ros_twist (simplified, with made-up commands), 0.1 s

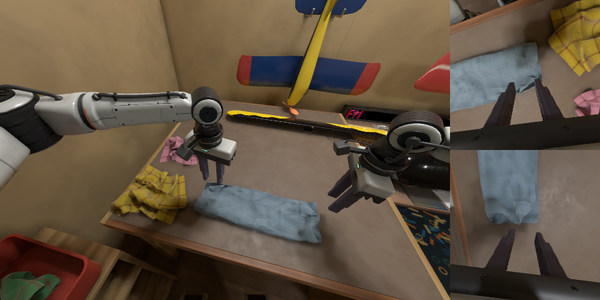R 362 -325 885, -1 3 -100, 91 -42 -2, 40. L 433 40 896, 0 0 -100, 39 92 0, 39. Base. Head 0 45. Camera 152 0 1308, 71 0 -71, 0 -100 0

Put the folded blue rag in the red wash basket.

right_twist: {linear: {x: 0.002, y: -0.016, z: -0.011}, angular: {x: 0.24, y: 0.14, z: -0.33}}
right_gripper: {position: 0.037}
left_twist: {linear: {x: -0.020, y: -0.031, z: 0.004}, angular: {x: 0.00, y: 0.00, z: 0.07}}
left_gripper: {position: 0.048}
cmd_vel: {linear: {x: 0.000, y: 0.000}, angular: {z: 0.00}}
head: {pan: 0.00, tilt: 0.00}
